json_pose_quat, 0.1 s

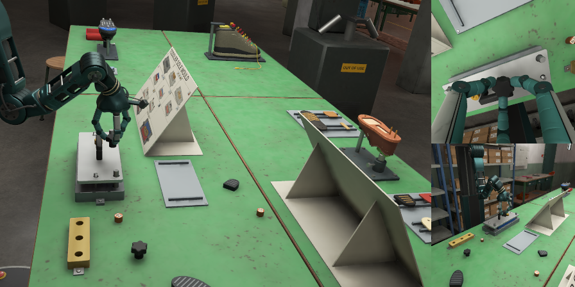R 410 42 147, 1 0 -100, -57 -82 0, 31, tips 0 -23 152, 20 12 152, -22 12 152. Base. Camera 676 -1148 746, 4 90 -44, 99 2 11
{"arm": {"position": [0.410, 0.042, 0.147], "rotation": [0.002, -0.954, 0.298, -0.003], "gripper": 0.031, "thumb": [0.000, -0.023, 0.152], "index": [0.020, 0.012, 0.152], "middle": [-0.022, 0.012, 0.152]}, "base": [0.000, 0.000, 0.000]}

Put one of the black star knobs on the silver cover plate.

{"arm": {"position": [0.402, -0.002, 0.145], "rotation": [0.001, -0.954, 0.299, -0.002], "gripper": 0.016, "thumb": [0.000, -0.010, 0.147], "index": [0.002, 0.002, 0.143], "middle": [-0.004, 0.002, 0.143]}}
